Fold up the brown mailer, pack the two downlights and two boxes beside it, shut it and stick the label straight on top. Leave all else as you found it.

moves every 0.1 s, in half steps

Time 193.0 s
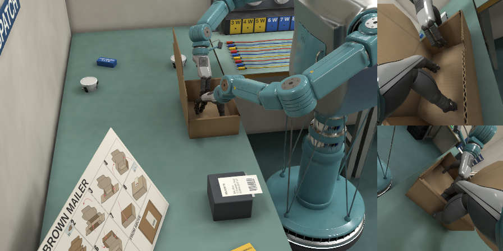C536 R507738638492600501510502401020t515530623i521565624m504566624e543672719 L514743600497600501568503427096t516510622i521394624m504393625e567672524

R498526510t503523492i500486496m501493498 Lt502498500m500509502
hold
R498522508t503524491i499485495
R501514506501500496500t503525490i499484495m500492497
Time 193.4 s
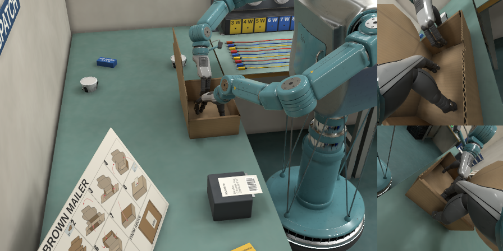C536 R507738638492600501510502401020t515530623i521565624m505566624e543672719 L514743600497600501568503427096t515510622i521394624m504393625e567672524

R501508506 Lm501510502
R499506506500500498500t503527489i499483494m500491497 Lt503498501
R499506504500500498500
R499504504t503528489i499481494
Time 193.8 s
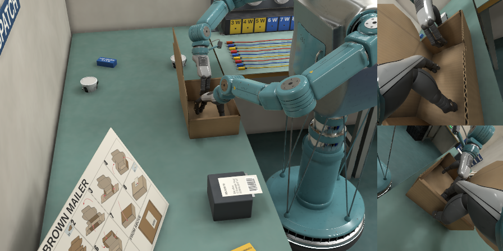C536 R507738639493600500510501401019t515531623i520564624m504566624e543672720 L513743600497600501568503427096t516511622i521394624m504394625e567672523

R499504504498500500500t504531487i500478492m500488496 Lm500509502
R499502504
R499502504t504532485i499477491m501487495
Rt504533485
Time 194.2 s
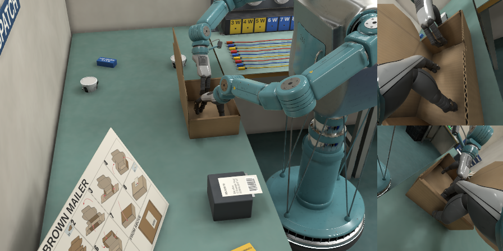C536 R507738639493600499510500401018t515532623i522564624m504565625e544672720 L513743600497600501568503427096t516511622i521394624m504394625e567672523

Rt504534484i498476490 Lt502497500m500508502
hold
hold
R501502504488498497500 L508528494
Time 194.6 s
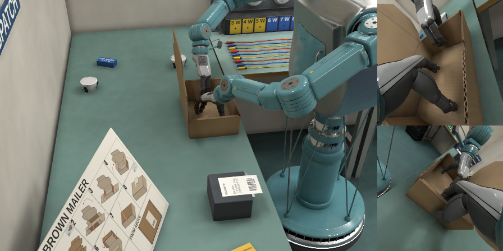C536 R507737639493600498510499401017t515532623i522564624m505565625e544672720 L514743600497600501568503427096t516511622i521394624m504394625e567672523

R501502506479498495500
R501502506474500496500
R501502506476500496500t505533484i498477490m500487495
hold
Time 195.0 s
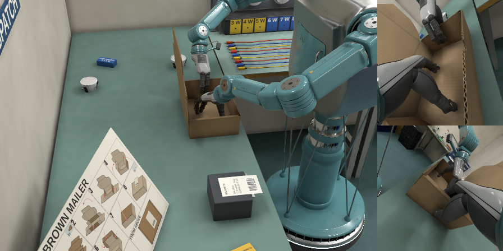C536 R507738641495598482510483402003t515539621i522557623m505558623e548674724 L513743600497600501568503427096t516511622i521394624m504394625e568672523

R501500496494498499500t505528486
R501498494t505529486i497481492m500490497
Lm500508503
hold
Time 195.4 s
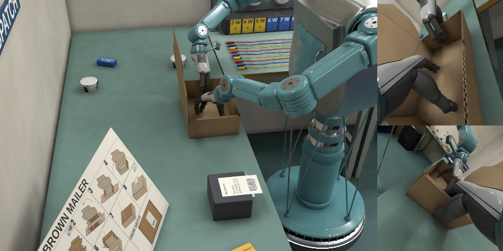C536 R507738641495598481510482402003t516538622i524556624m505557624e548674724 L514743600497600502568503427096t516511622i521394624m504394625e568672523

Lt503497501
hold
hold
R503506495510500500500t505530484i496481490m500491495 Lm500507502
R503512495522500501500
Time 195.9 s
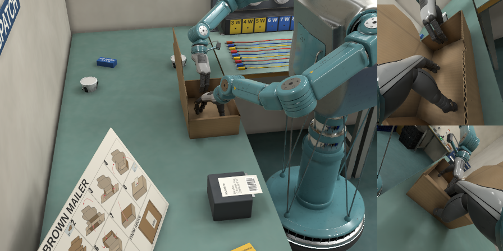C536 R507738641494599486510487401003t515538622i520556623m505557624e548674724 L514743600497600502568503427096t516511622i521394624m504394626e568672523

R502518492527500500500 Lm500507501
R499522494529500501500
R499526494528500503500
R497530495526500502500
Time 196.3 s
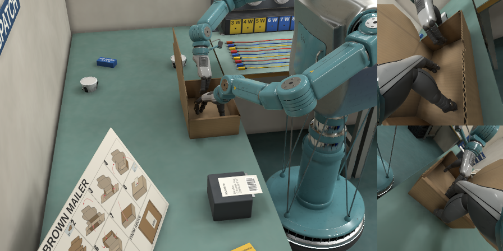C536 R507738640492599506510506401003t514537622i517554622m505556622e543672720 L514743600497600501568503427096t515510622i521394624m504393625e567672524

R499530498520500501500t506532484i503483492m500493497e481500477
R498530500513500499500
hold
hold
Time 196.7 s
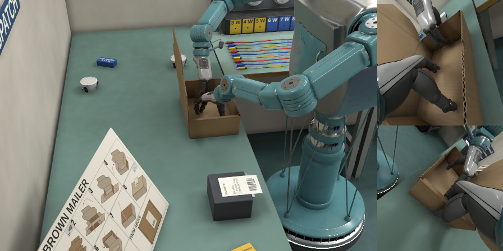C536 R508739640491599513510513401003t514536622i517553621m505555621e540671717 L514743600497600501568503427096t515510622i521394624m504393625e567672524

R496504499500500500500
hold
R494506499
hold
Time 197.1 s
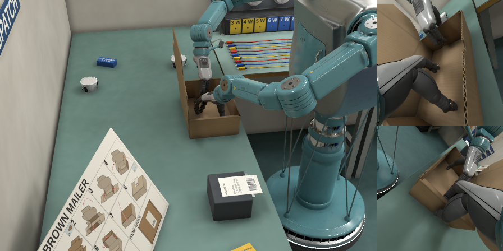C536 R508738640491599513510514401003t514536622i517554622m505555622e540671717 L514743600497600501568503427096t516510622i521394624m504393625e567672523

Lm501508502
R498502500
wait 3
R498502500
hold
hold
Lm500509502
Rt504525490i503486494m500495498
Rt501509497i501496498m500498499
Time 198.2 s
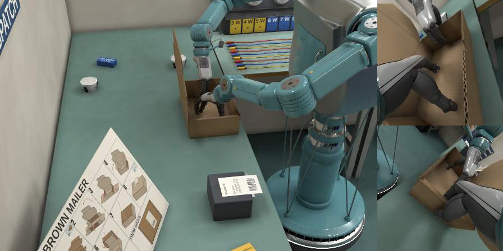C536 R508738640491599512510513401003t514536623i518554622m505555623e541671718 L514743600497600501568503427096t516510622i521394624m504394625e567672523

Rt500499500i499500500m500501500
Ri498501500
Rt500499499i499502500m500502500
Rt500499499i499502500m500503500
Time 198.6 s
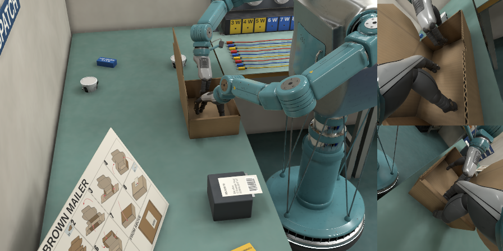C536 R508738640491599513510513401008t514533623i518556623m504557623e541671718 L514743600498600501568503427096t516510622i521394624m504394625e567672523

Rt500494500i499506501m500506501
Rt501493501i500510502m500507502
Rt501495502i502508502m500506502
Rt501498501 Lm500508503
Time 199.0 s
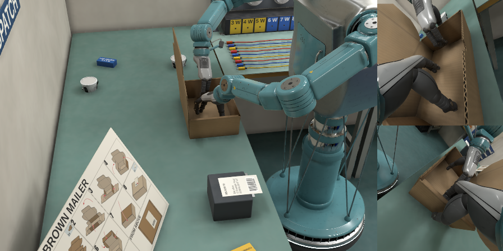C536 R508738640491599513510513401023t514527624i518565624m504565625e541671718 L514743600497600501568503427096t516510622i521394624m504394625e567672523

hold
Ri502501500m500501500
R498504500
R498514501499500498500i502500500
R495526503495500497500i501500501
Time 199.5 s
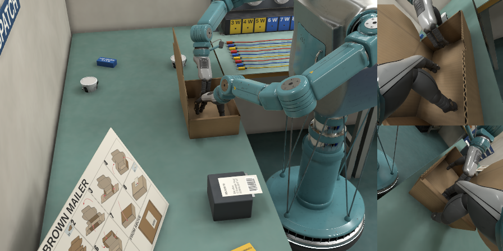C536 R508739640491599512510513401025t515527624i521567625m504566625e541671717 L514743600497600502568503427096t516510622i521394624m504394626e568672523

R495520503494500499500
R498504501494498499500 Lm499508501
R498494500492500498500
R498492501492500498500
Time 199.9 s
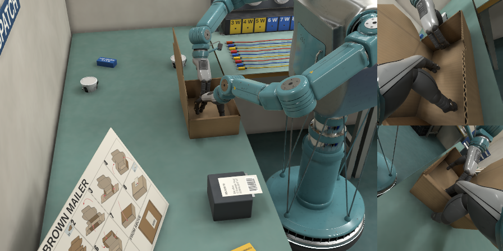C536 R507741640492599507510508401025t515527624i521567626m504566625e542672718 L514743600497600501568503426096t516511622i521394624m504394625e567672523

R498496501494500499500
Lm500508502
hold
R498500500
hold
